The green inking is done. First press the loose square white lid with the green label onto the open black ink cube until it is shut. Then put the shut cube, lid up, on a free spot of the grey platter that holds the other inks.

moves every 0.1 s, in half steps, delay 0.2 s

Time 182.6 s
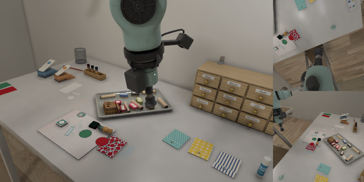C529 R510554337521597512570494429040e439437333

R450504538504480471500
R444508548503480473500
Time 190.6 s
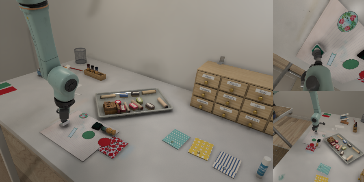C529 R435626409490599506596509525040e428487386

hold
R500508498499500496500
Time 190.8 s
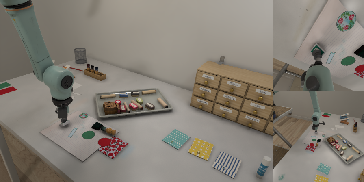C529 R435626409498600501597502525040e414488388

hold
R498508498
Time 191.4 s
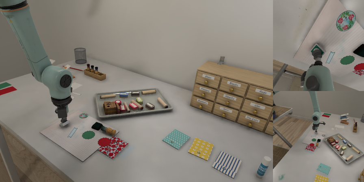C529 R435626409500600500597500525040e410489388

R505512495494502489500
R506514497494502489500
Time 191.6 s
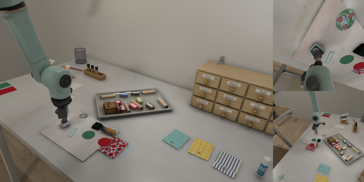C529 R436627409502600499597498525040e408490389

R506514497496500491500
R504512497
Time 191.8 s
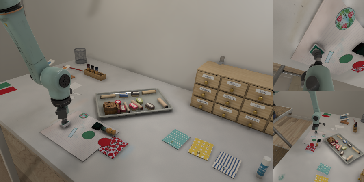C529 R436627408506600496597495525040e404492389

hold
hold
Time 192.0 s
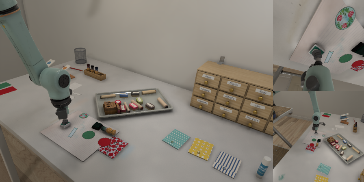C529 R437628408508600495597493525040e401493389

hold
hold
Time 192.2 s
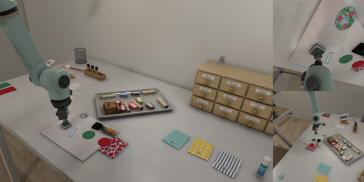C529 R437629408508600495597493525040e400494390

R500498498503500504500
R498496498506500509500
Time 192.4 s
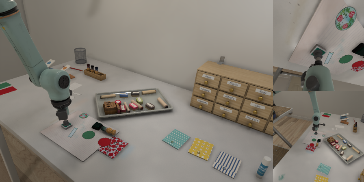C529 R437629408509600495597493525040e400495390

R498496498506500511500
R498494498506500511500
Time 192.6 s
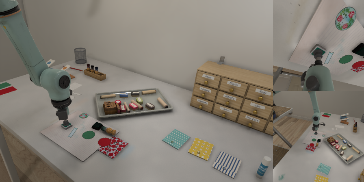C529 R437628408507600497597494525040e401494390

hold
R500498498
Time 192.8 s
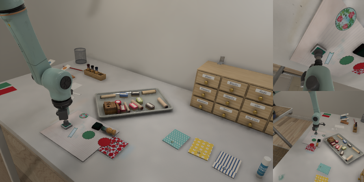C529 R436628408502600499597498525040e407492389

hold
R500498498500500502460
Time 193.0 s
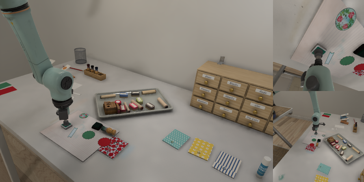C529 R436628408501600500597499525040e410491389

hold
hold
hold
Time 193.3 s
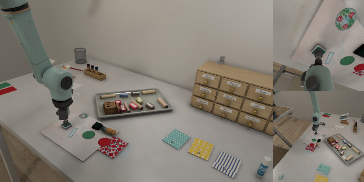C529 R436628408500600500597500525040e411491389

hold
hold
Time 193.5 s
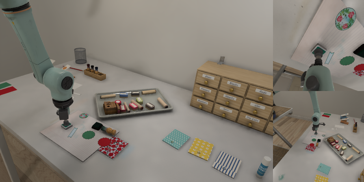C529 R436628408500600500597500525000e411490389

hold
hold
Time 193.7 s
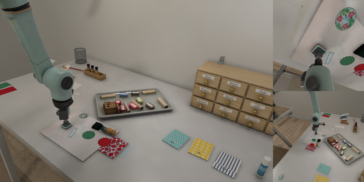C529 R436628408500600500597500525000e411491389

hold
hold
R498500500
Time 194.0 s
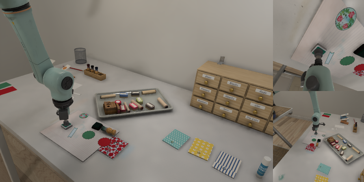C529 R436628408500600500597500525000e411491389

hold
hold
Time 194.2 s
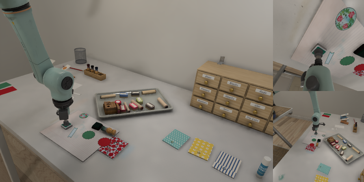C529 R436628408500600500597500525000e411491389

hold
R502486500
R506474499
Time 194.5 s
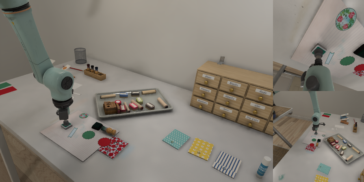C529 R436628409500600500597500525000e411491389

R518466498500498500500
R535464499500494498500
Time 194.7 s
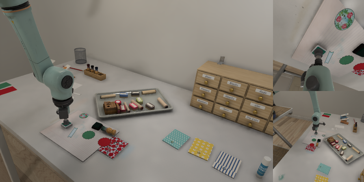C529 R437626409500600500597500525000e411490389

R553466500500490498500
R567474499500486500500e559480488
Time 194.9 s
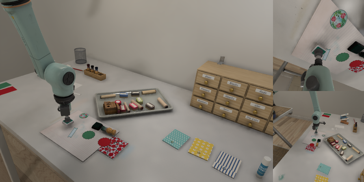C529 R439622409500600500596500526000e412487387

R573482498500484500500
R573490498500486500500
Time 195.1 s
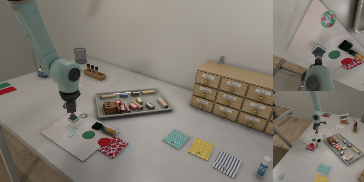C529 R446619409500600500595500531000e415484386

R565496499500488500500
R555500499500490500500
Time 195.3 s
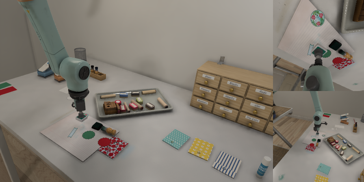C529 R454617409500600500593500537000e423483385

R542502498500492500500
R531502500502494500500
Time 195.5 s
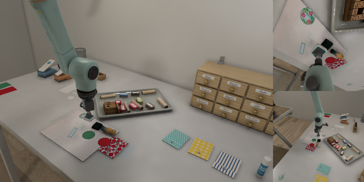C529 R461617409500600500591500541000e429483384

R516500501
hold
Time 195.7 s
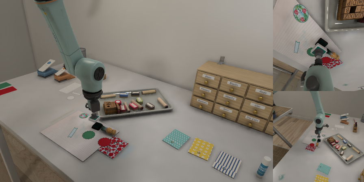C529 R466618409500600500590500543000e433484384

R500498498
hold
